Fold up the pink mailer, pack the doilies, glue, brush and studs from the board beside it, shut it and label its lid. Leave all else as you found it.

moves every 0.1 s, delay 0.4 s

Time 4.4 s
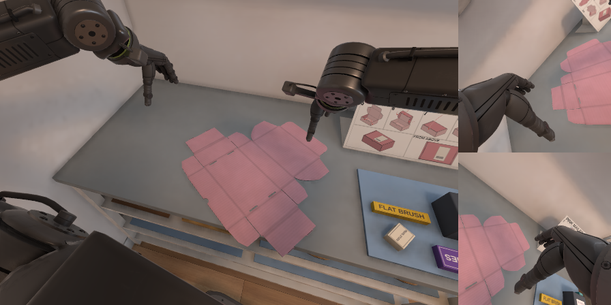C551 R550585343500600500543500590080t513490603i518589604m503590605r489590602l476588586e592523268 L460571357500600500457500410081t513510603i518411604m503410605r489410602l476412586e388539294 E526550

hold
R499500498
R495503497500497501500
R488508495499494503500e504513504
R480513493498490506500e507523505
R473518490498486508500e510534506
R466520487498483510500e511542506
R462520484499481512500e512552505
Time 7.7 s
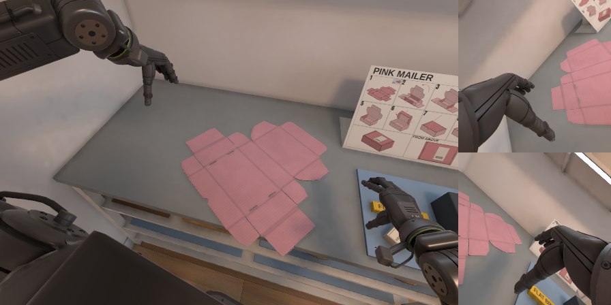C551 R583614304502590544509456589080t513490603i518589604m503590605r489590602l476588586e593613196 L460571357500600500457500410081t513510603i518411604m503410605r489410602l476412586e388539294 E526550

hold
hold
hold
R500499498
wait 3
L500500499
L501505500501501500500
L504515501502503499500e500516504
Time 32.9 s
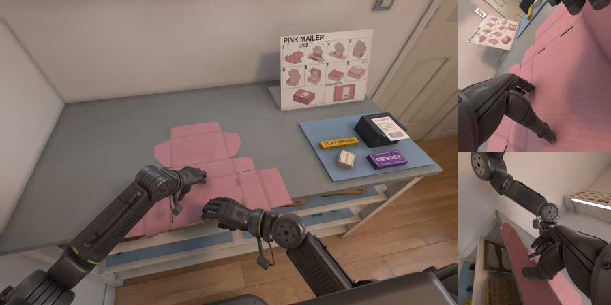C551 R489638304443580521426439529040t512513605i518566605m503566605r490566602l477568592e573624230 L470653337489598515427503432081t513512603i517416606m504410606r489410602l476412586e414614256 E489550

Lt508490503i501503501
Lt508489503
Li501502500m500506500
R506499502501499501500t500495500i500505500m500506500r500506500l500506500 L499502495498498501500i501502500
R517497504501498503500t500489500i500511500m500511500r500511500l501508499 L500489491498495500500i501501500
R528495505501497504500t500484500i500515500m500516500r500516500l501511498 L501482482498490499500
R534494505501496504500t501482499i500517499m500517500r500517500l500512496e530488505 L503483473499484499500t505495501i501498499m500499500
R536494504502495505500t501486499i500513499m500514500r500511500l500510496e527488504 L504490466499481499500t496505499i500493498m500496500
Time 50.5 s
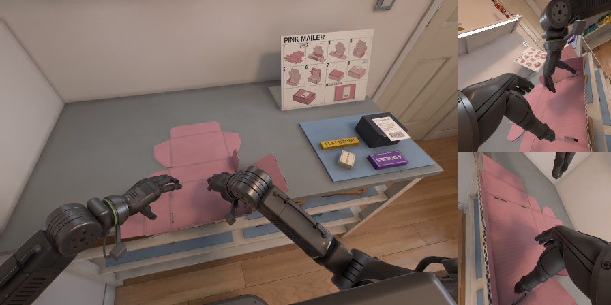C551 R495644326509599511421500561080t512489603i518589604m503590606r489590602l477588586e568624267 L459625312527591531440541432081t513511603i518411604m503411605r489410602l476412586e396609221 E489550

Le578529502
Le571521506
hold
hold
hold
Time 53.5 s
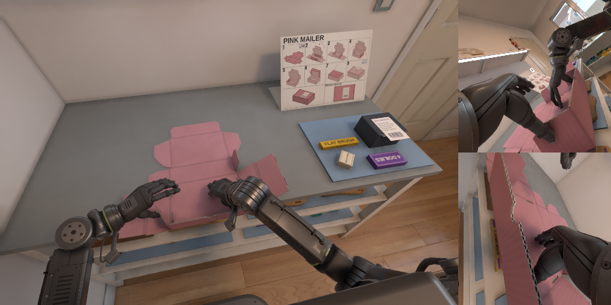C551 R494653326507599513421498561080t512489603i518589604m503589605r489590602l477588586e569625264 L458633316555573542442569456081t512512603i518411604m503411605r489410602l476412586e428626218 E489550

L525516499496500505500t502497501e500500500
Rt503503501 L523515497497500504500t502497501e500500498
Rt503503501 L516511497498500503500t502497501e500500498
Rt503504501 L506506499t503497501
Rt503505501 L488498504502500498500
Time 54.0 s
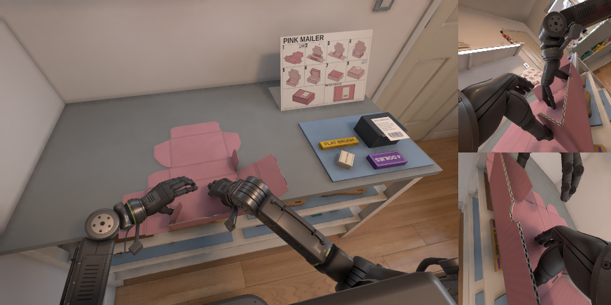C551 R494653326507599513421497561080t512489603i518589604m503589605r489590602l477588586e569624264 L468638319549578538438562453081t511509603i518411604m503411605r489410602l476412586e431627222 E489550

Rt503506501 L472492507504500495500t502500500
Rt503505501i500499500 L460490504506500492500
Rt503504500m502500501 L455491497506500491500t501502499
Rt503503500 L456495486506500492500t500503500
Rt503504501 L460498480505500493500t499504500
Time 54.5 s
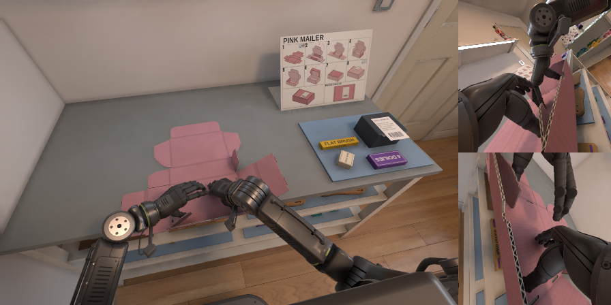C551 R494653326507599513421498561080t513490603i518590604m503590605r489590602l477588586e568624264 L473642319546581536435559451081t513505604i518411604m503411605r489410602l476412586e431627221 E489550

Rt503504501 L472500483
L485501490502500497500t499502499
L495501497
Rt503504501m502500501 Lt500501500
hold
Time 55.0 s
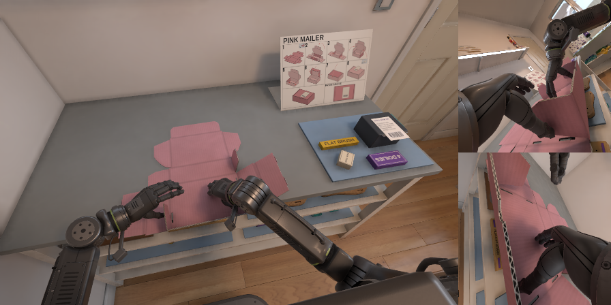C551 R495653326507599513421498561080t513489602i518589604m503590605r489590602l477588586e568624264 L457638316555572542442569457081t514509604i518411604m503411605r489410602l476412586e424625217 E489550

hold
hold
hold
L499501503
hold
hold
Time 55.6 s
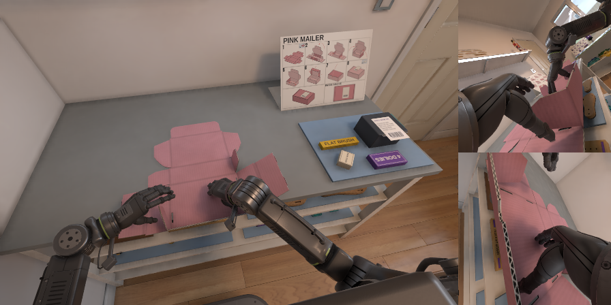C551 R494653326507599513421498561080t513489602i518589604m503590605r489590602l477588586e568624264 L453638314557570544444571458081t513511603i518411604m503411605r489410602l476412586e424625215 E489550

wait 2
R500508500500500499500m502499501 L479498511t500492501i500508501m500504500r500503500l500502501
R500508500502500500500 L460496521t500487501i500514501m500509500r500509500l500506503
R500508500503500500500 L447496532t500485501i500515501m500512500r500512500l500508504
R500507499504500501500 L448498539t499487500i500514500m500512500r500512500
R501507499505499502500 L457502547t499488500i500506500m500512500r500512500l501506503
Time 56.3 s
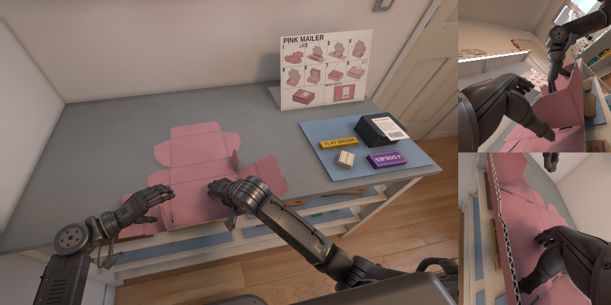C551 R494653326507599513421498561080t513489602i518589604m503590605r489590602l477588586e568624264 L453638314557570544444571458081t513511603i518411604m503411605r489410602l476412586e424625215 E489550

R502507499506499502500t503505501m501500500 L467507552t500494500i500505500m500512500r500512500l501509502e482486557
R502507499507499502500 L478514552t500495500i500504500m500505500r500505500l500509502e487484556
R502507499507500503500 L485519547m500504500r500504500l500507501
R502507499507500503500 L494525536t500493499i500503500m500501500r500502500l500504500
R502507499507500503500m500501500 L502527526t500499500i500501500m500502500l500501500
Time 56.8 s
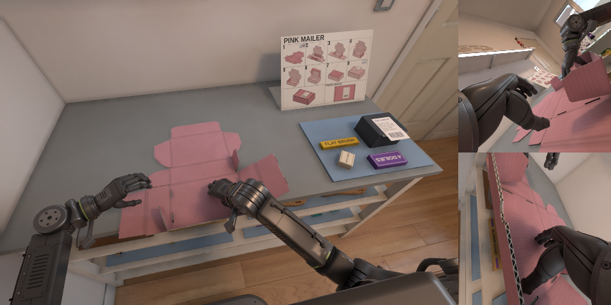C551 R495653326508598517421496561080t512488602i518589604m504589606r489590602l477588586e569625263 L436637326557570543444572458051t512492604i518431605m503426605r490425602l477421590e416622230 E489550

L510521517t500495500i500503500m500502500l500502500
L516511512t500503500i500499500m500501500l500501500
L520504510t500502500i500499500
L521500509
R502509502497499501500t504504501m499500500 L518494506
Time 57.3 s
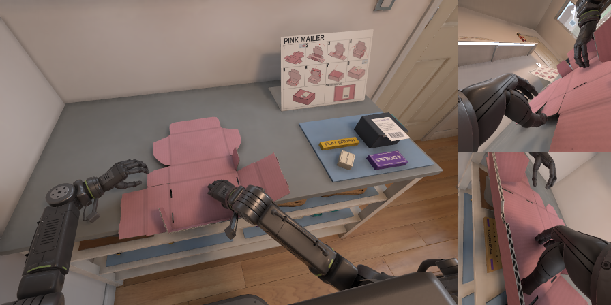C551 R495652326507597524421490561080t512489602i518589604m504590606r489590602l477588586e570625260 L429646344558569543445572458038t513485604i517435605m503433605r490433602l477431592e414617250 E489550

R501509503492499500500 L514487503
R501510504488500499500t505504501 L512482501
R501510504488500499500 L512480502
R502509502491500500500 L517479503
R502508501 L523479505t501498500
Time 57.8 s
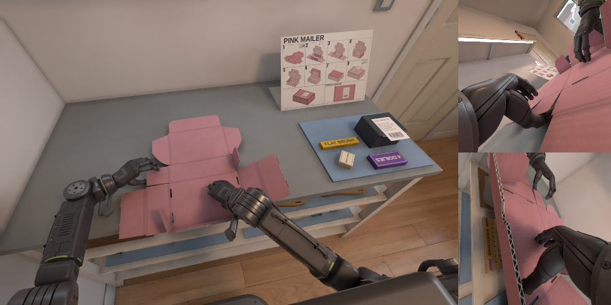C551 R495652326507596525421490561080t512489602i518589604m504590605r489590602l477588586e570625259 L436648348557570544444571458040t512487604i517434605m503434605r490434602l477432592e418617254 E489550

Rm500499501 L529482506
L532486507t502498500
L533493508500501500500
L534500508500503500500
Rm500498502 L533508507500504500500t502497500
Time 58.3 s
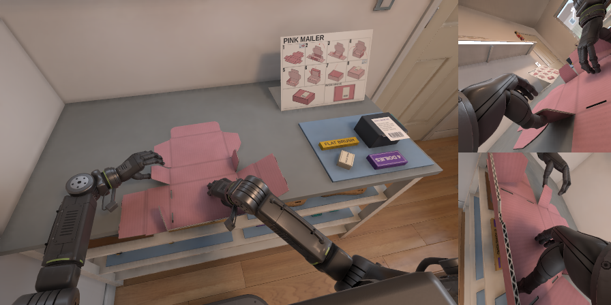C551 R495653326508599512421499561080t513490602i518589604m503591604r489590602l477588586e569624265 L442640349556570543444571458041t512488604i517434605m503434605r490434602l477432592e419619252 E489550

Ri500499500 L531515506500505500500
Ri499498500 L528521506500505500500e510498513
Rt503504501i499496501m500498502 L525523505500505500500e506496514
Ri499494502 L516518504t500499500e502496510
Ri500493502 L506508501
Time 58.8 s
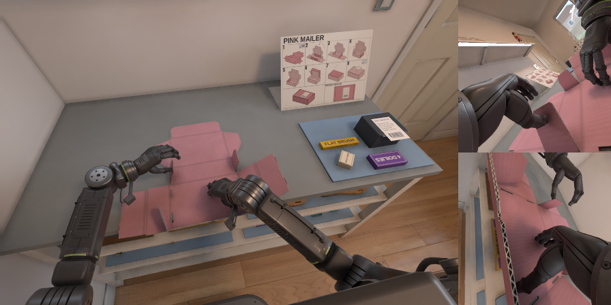C551 R495653326508599512421499561080t513490602i518589604m503590604r489590602l477588586e569624265 L456637352557570542443571459041t513488604i517434605m503434605r490434602l477432592e424620254 E489550

Ri500492502 L490491499500498500500
Rt502504501 L476478495500495500500t500501500
Ri500492502 L464475493500494500500t499501500
Ri500491503m499498502 L457481491500494500500t499502500
L453494490500495499500
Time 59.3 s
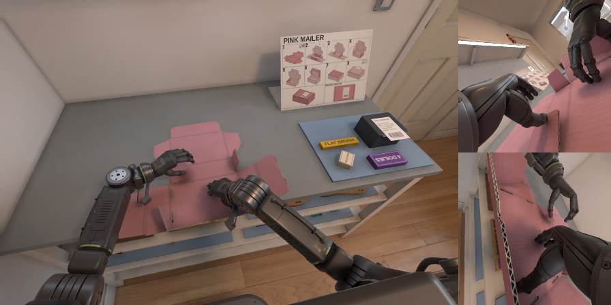C551 R494653326507599512421498561080t514489602i517586605m504590605r489590602l477588586e569624264 L464645353560570539441571462038t514485604i517434605m503434605r490434602l477432592e426618258 E489550

Ri501492502 L454504490
Rt502504500 L467507493
Rt501504500i501496500 L482505497
Ri501499500
Ri501501500m500500501
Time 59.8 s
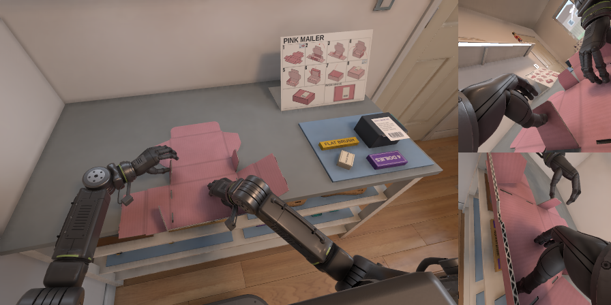C551 R494653326507599513421498561080t513489602i517584606m503590606r489590602l477588586e569624264 L450637351557570543443571458039t513486604i517434605m503434605r490434602l477432592e419618252 E489550

Ri501502499
Ri501503499
Ri501503499m500499501
Ri501505498m500499500
Rt500502501i502506498 L492499491500498500500
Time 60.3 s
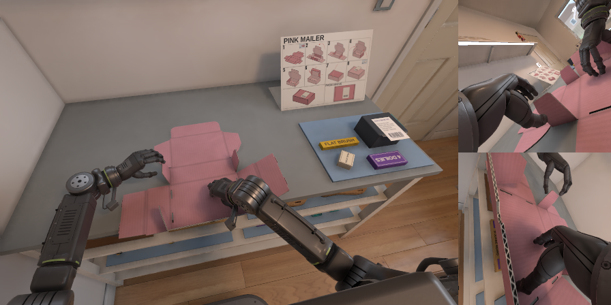C551 R494653326507599513421498561080t514491602i517582606m503589606r489590602l477588586e569624264 L442639349557570544445572458040t513487604i517434605m503434605r490434602l477432592e416618251 E489550

Ri502506498 L479497475500496500500
Ri502507498 L468495461500493500500
Ri501508497 L463495453500492499500
Ri501508497m499499501 L466497449500492499500e485502441
Rt500502500i501506498 L472501446500492500500e490500438
L480505443500491500500e498499435
Rm500500501 L487509441499491500500
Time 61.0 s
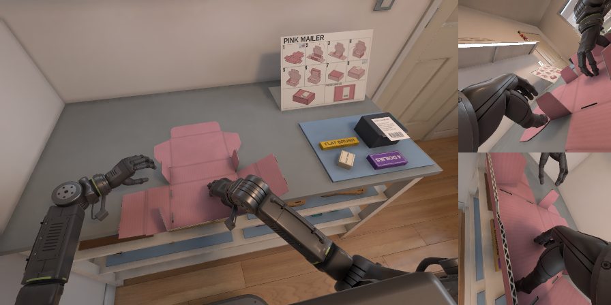C551 R495653326507599512421499561080t513491603i518588605m503590605r489590602l477588586e569624265 L433638339554570547448572454040t513487604i517434605m503434605r490434602l477432592e412619238 E489550

Ri499498501 L492513439499491501500
Ri499496501 L496515438499491501500
L498521444499492501500
Ri499498501 L498529453500493500500
L500534472501495499500
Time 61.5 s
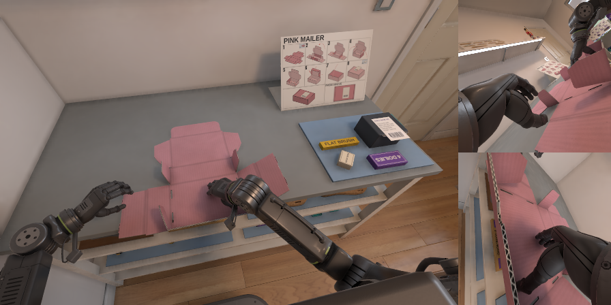C551 R495653326507599512421499561080t513491602i519593603m503590605r489590602l477588586e569624265 L425639318548570553453571448040t513487604i517434605m503434605r490434602l477432592e411619217 E489550

Rm501499502 L503535492501497498500
L507527510
L510515522
Rm501498501 L510496522499501501500
L509477516498503501500e486496503
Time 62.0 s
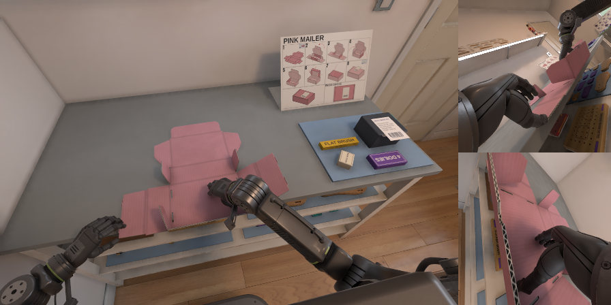C551 R494653327508599512421499561080t513492602i518589604m503590605r489590602l477588586e568624265 L423650299542569559459572444040t513487604i517434605m503434605r490434602l477432592e422619197 E489550

L508462508498504502500e478489495
L510455505497505502500
L514455505497505503500
L519456506497505503500
Rm501498501 L524459507497505503500
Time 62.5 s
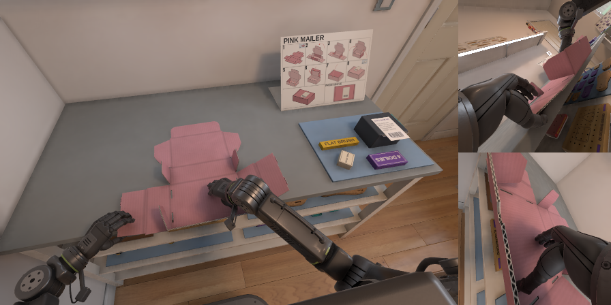C551 R494653327507599512421498561080t513491602i517589604m503590605r489590602l477588586e569624265 L427650305542570557458571444040t513487604i517434605m503434605r490434602l477432592e422621202 E489550

L529461507497505503500
L533465508496506502500t499498500
Ri501500500m502498502 L537469509496506503500
L540474510497506503500t500497500
L543479510497505503500
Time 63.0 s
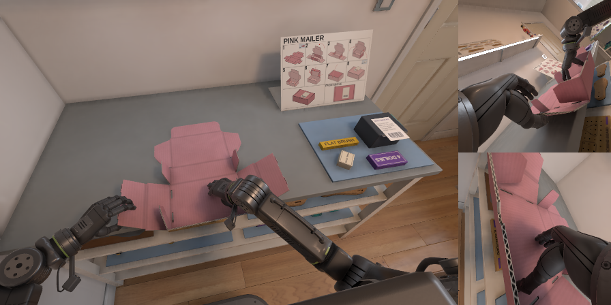C551 R495653327508599512421498561080t513491602i517589604m503590605r489590602l477588586e569624265 L435631307543575550451566444042t513489604i517434605m503434605r490434602l477432592e410614201 E489550

L545485510497505503500t501496500
L546490511497505503500
L537494509498504502500
L523496506
Ri499501499 L498500500500500499500
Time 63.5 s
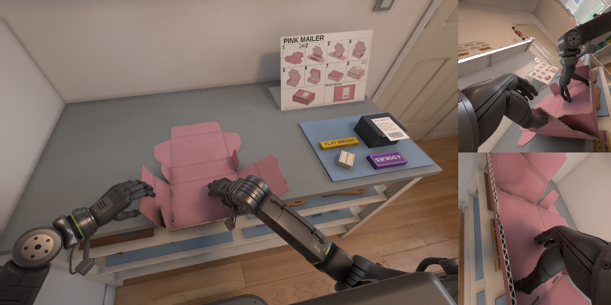C551 R495653327507599512421498561080t513491602i518589604m503590605r489590602l477588586e569624265 L449621310543579544444561444041t512488605i517434605m503434605r490434602l477432592e404613207 E489550

Rm501498501 L472505494502497498500t501498500e492491480
L453512490503495496500e492487467
L445519488504494496500e499489463
Ri500503499 L445527488504493496500t501500500e508495465
L449534487505492496500
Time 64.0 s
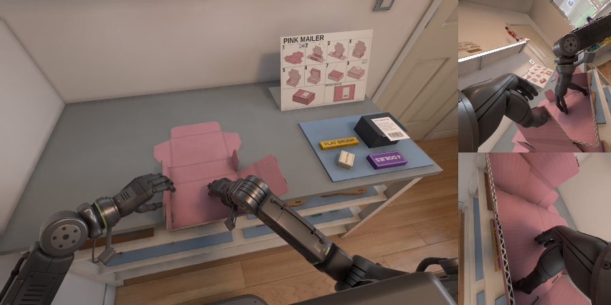C551 R494653326507599512421498561080t514491602i518588605m504590605r489590602l477588586e568624264 L457619311543580541441559445038t512485605i517434605m503434605r490434602l477432592e404615213 E489550

Ri501504498 L459536479504493496500t501501500
L472534467503495497500t500502500
Ri501500500 L484526467502496499500
L493516477
L498507490500499500500
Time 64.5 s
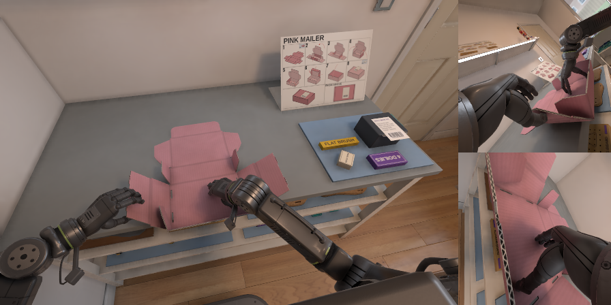C551 R495653327507599512421498561080t513491602i517589604m503590605r489590602l477588586e569624265 L438628307544575549450566444038t513485605i517434605m503434605r490434602l477432592e406612202 E489550

hold
Ri500501499
hold
L500500501t500499500i500501500m500501500r500501500
R502504500m501497501 L502487502498502502500t500495500i500505500m500505500r500505500l500504500
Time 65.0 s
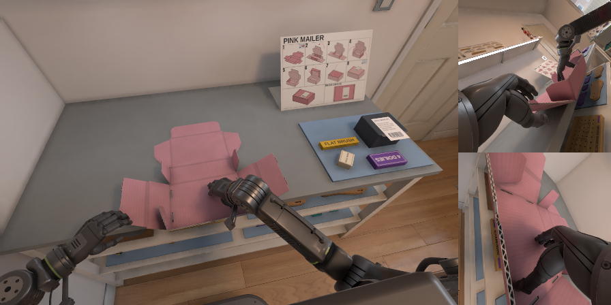C551 R495653327507599512421498561080t513491602i518588604m503590605r489590602l477588586e569624265 L432636297543573553453568444040t513487605i517434605m503434605r490434602l477432592e414612191 E489550

R501497500i500503499 L504468502495504505500
R499492501499499499500 L507463515495509508500t500495500i500505500m500505500r500505500l500504500
R495489502499497499500t500500501 L509471532496513509500t500498500i500501500m500501500r500504500l500504500
R490489504500496500500t499497501i500501500m499500500 L511484548498517509500t500490498i500505499m500503499
R487494506500494500500i500499500m499502499 L511493559499519509500t500498500i500502500m500501500
R485497507500493500500 L512497564500520510500t500492498i500504499m500503499
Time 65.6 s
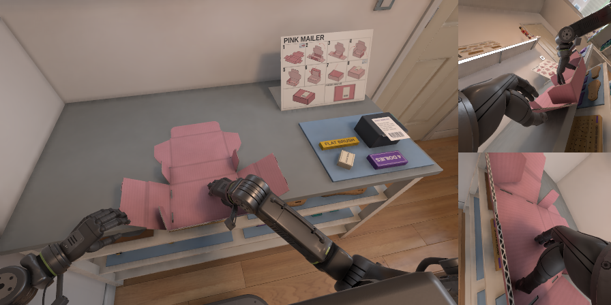C551 R495652326508599512421499561080t513493602i518588604m504590605r489590602l477588586e569624264 L432630297542576549449565443032t513483605i517439605m503439605r490438602l477436592e411610191 E489550

R485500506500493500500 L512498567500520510500t500503501i500499501m500500501
R486500505500494500500 L513499565500520510500
R488502504500495501500 L514500563500519510500
R492503503500496501500 L514502558500518510500e513484583
R495504502500497500500 L513504552500516509500e511476574
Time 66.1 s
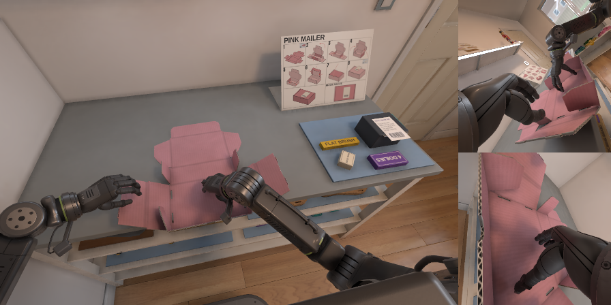C551 R490649328508599512416500555080t513490603i518589604m503589605r489590602l477588586e565623270 L438625320543584534427554459020t513475604i517443605m503442605r490441602l477439592e396609225 E489550

R498505500 L512508544499513509500e509473563
R499506500 L510511536498511508500e510474553
R500507499 L509515527497508508500e511478541
R500506499 L507518518496505507500e512484531
R501507499 L506522511496502506500e512491521
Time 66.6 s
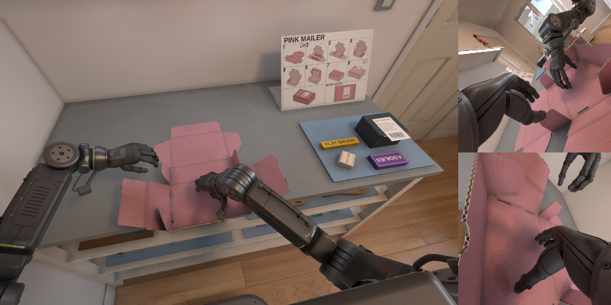C551 R486651329507599512413500550080t513490603i518589604m503589605r489590602l477588586e563623272 L442627343539589523413544478026t513479605i517441606m503441606r490441602l477439592e400603257 E489550

R501508499 L505524506495501506500
R501510499 L504526503495500506500
R501511499 L504526502495499506500
R501512499t501500500 L503521501496499504500
Rm501501502
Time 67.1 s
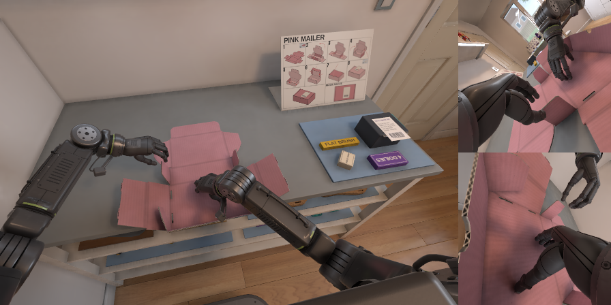C551 R485653330506599513413499550080t512490603i518589604m503590604r489590602l477588586e562623271 L444636351532594515408534483026t513479605i517441606m503441606r490441602l477439592e405597271 E489550

Rm502501502
hold
Rt503502501
Rm502502502
Ri501499500m503502502
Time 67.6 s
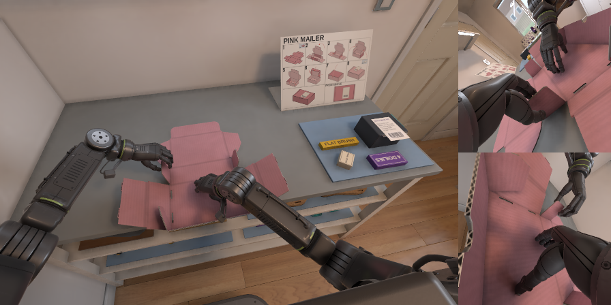C551 R485653330505599514413498550080t511488603i517589604m502589604r489590602l477588586e562623272 L445643352527596510406529481026t513479605i517441606m503441606r490441602l477439592e408597274 E489550

Ri501498500
Rt503503501i500496501m503502502
Ri500496501
Rt503503501i500495502m503503502
Rt504503501i500494502
Ri500493502
Rt504504501i499492501
Ri499493502m503504501
Ri499492502 Lt500498500i500502500m500502500r500501500l500501500
Rt504505502i500491502 L500500500499500500500t500494500i500506500m500506500r500505500l500505500
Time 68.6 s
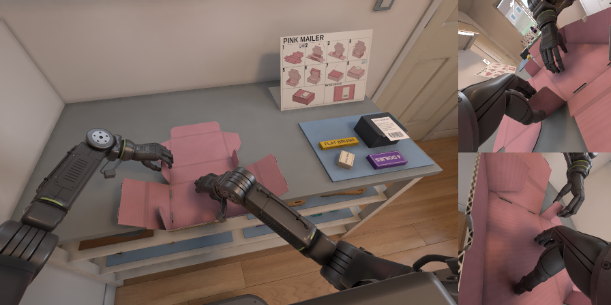C551 R485653331505599515413497550080t512488603i518585605m503589606r489590602l477588586e562623272 L445643352527596510406528480026t513479605i517441606m503441606r490441602l477439592e408597274 E489550

Ri500493501m503504500 L500500501i500506500r500505500
Rm503505500 L501500501499500501500t500495500i500506500m500506500r500505500l500505500
Rt504505501 L501500501499500501500t500495500i500506500m500506500r500505500l500505500
L501500501498500501500t500495500i500506500m500506500r500505500l500506500
Rt504506501i500492501m503505499 L501500501498500501500t499495500i500507500m500506500r500505500l500506500
Ri500492502m503506499 L501500501498500501500t499495500i500507500m500506500r500506500l500506500
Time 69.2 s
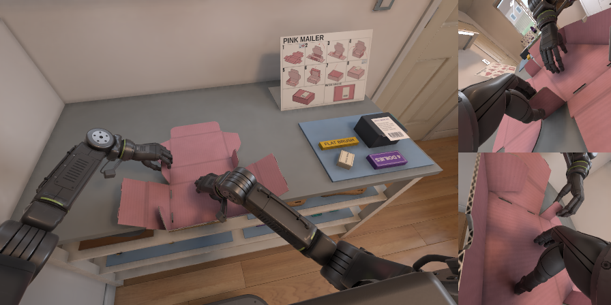C551 R485653331504599515413496550080t512488603i517583606m503588606r489590602l477588586e563623272 L445643352527596509406528480017t513475605i517446606m503446606r490445602l477443592e408597274 E489550

Lt500494499i500506499m500506499r500505500l500506500
L501500501499500501500t500497499i500503499m500502499r500506500l500506500
Rt505504501m499497500 L501501501499500501500t501492497i500505498m500502498r500508500l500507500
Rt505504500m498496500 L502499498502500505500t502486495i499507497m500502498r500506500e491498493
Ri502492501m498496500 L504496492508499509500t502483493i499508497m500503498r501503498
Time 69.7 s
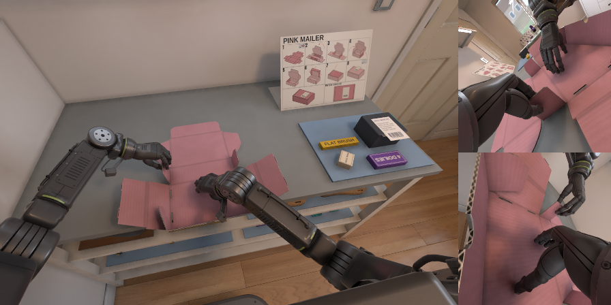C551 R485653331505599514413497550080t512489603i517584605m505593605r489590602l477588586e562623272 L446643352525597507406526480001t512469605i518455606m503455606r490453602l477452592e408597275 E489550

Rm498497500 L505493487514499513500r501505497
Rt506504501i503492501 L507492482517499513500t502483493
Rt506504501i503491502 L508493479519499511500r501505498
Ri502489502 L509494477519499508500t503484494
L510496475518499506500
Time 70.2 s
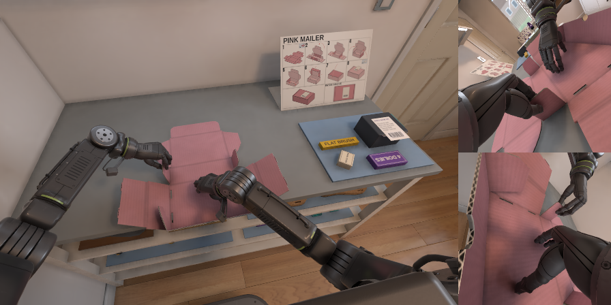C551 R485653330504599514413497549080t512489602i516584606m504591605r489590602l477588586e562623272 L446642352520597510404522480000t512468605i517457605m503456605r489457604l476460592e406596273 E489550

Rt505505501i502490502 L510498475516500505500
L510501475513500504500
L510503476510500504500
Rt504505501i503491502 L509506476508499503500
L509508477506499503500t507483494m500502500
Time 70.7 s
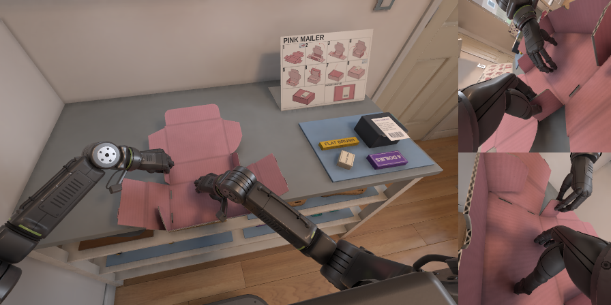C551 R485653330504599514413497549080t513489602i517583605m503589605r489590602l477588586e563623272 L449639345504593535402511482000t511468604i517457605m503456605r489457603l476460592e396598260 E489550

L509511479503499502500
L509513480501499502500
L507511485
hold
Li500510496
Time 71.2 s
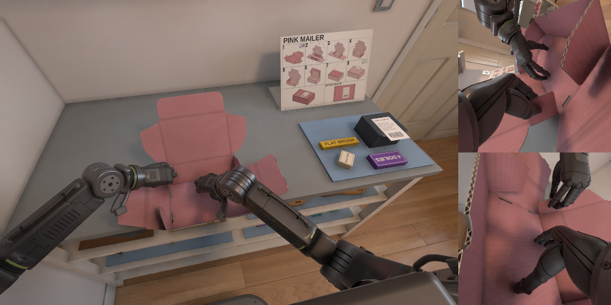C551 R485653331504599514413497549080t513489602i517584606m503589605r489590602l477588586e562623272 L452640336498587550402508483000t510468604i517457606m503456605r489457603l476460592e392600250 E489550

hold
hold
R505490499500501501500t502508503i502492502m500498500r500497500l500499501
R508467499501502505500t500516503i501491500m500492500r500492500l500495503 Lt506476488i498514493m501503498r501503498
R513446499502502509500t499519502i500489500m500488500r500487500l500491504 Lt507469483i497519491m501505497r501504498
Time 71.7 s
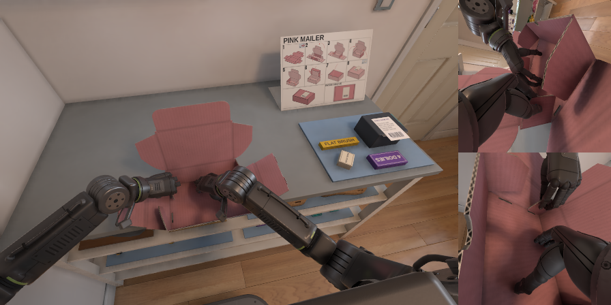C551 R485653331505599514413497550080t513489602i517584606m503589605r489590602l477588586e563623272 L455643331496586551402506482000t512468605i518456606m503457605r490459602l476460592e392602246 E489550

R518436498503501511500i499495498m500488500r500487500l500491504 Lt507469483m501506497
R527441498503500511500t499508499i499493499m500488500r500487500l500492503e535486510 Li501520491r501505497
R536450499502499510500t500502499i500497499m500488500r500489500l500492502e545481508 Li499521490
R549461500501497509500t500503500i500495500m500495500r500495500l500491501 L500501500500500500500
R559470501499495509500t500503500m500495500r500496500
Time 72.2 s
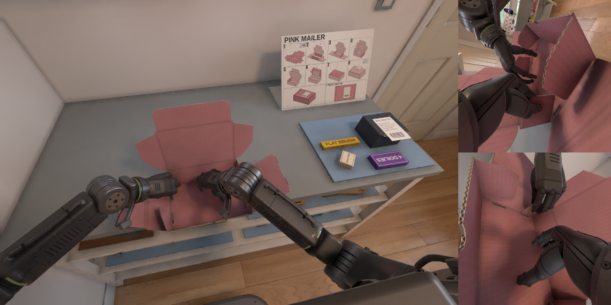C551 R488642330498599515414491551058t513505605i518573606m503580605r490580602l477581589e568622271 L455643330496586551402506482000t512466604i516455606m504456605r490458602l476460592e392602245 E489550

R566477501499494509500t500507500i500496500m500499500l500496500
R570481501499494509500t501519497i500490499m500495499
R571486500499493509500t500502500i500498500m500499500e562460470
R571491499500493510500t500495500i500502500m500499500e554460465
R569502497502492511500e541468459
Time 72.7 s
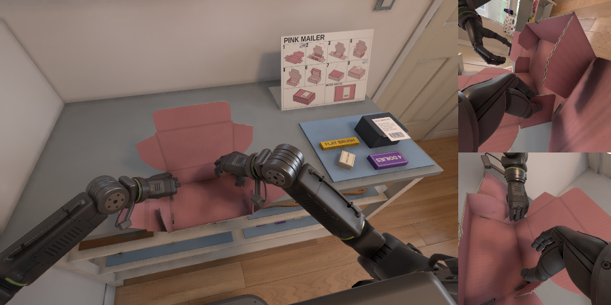C551 R502625330485597517415479549044t513511604i518567605m503568605r490568602l477569592e584616272 L455643330496586551402506482000t513466604i518456606m504457605r490459602l476460592e392602245 E489550

R568512496504492512500e525481455
R565525495504492512500e508497457
R560535495504493511500
R550546496503495508500 L500501500501500500500
R537553497
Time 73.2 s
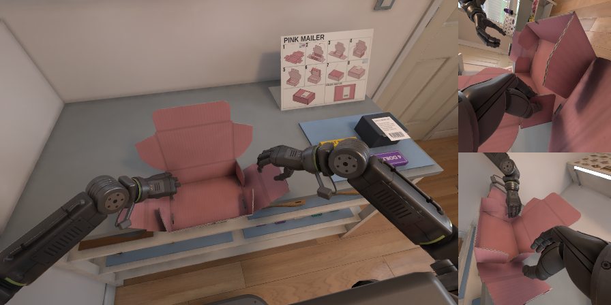C551 R530620330470594514414467540037t513515604i518565605m503566605r490566602l477568592e608600259 L455643330496586551402506482000t513466604i518456606m504457605r490459602l476460592e392602245 E489550

R512546496501499502500 L499501500
R487531493t500497500i500503500m500503500r500503500l500503500
R472505490502504502500t500492500i500509500m500509500r500508500l501506500 L499502499502500500500
R467485487502509505500t500498500i500503500m500503500r500502500l500503500 L500503497504500500500
R464476484504513507500t500494500i500506500m500505500r500505500l501503500 L500504496506500501500
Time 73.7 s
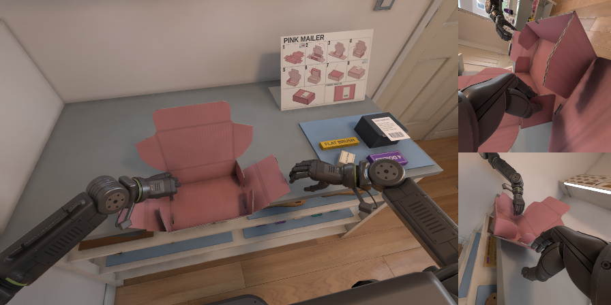C551 R552634329456588515417453530040t513513604i518565605m503566605r490566602l477568592e607603246 L455643331496586552402506482000t513466604i518456606m504457605r490459602l476460592e392602245 E489550

R461477483504515509500t500498500i500501500m500501500r500502500l500502500 L500504496507500501500
R457482481504516508500t500492500i500508500m500507500r500508500l500507498 L500505496507500501500
R455487481504517507500t500489500i500514499m500511500r500511500l500509496 L500504497506500501500
R453492480503518505500t500487500i500515499m500513500r500510500l500510496 L500504497504500501500
R454495480503517503500i500512499r500508500l500506498
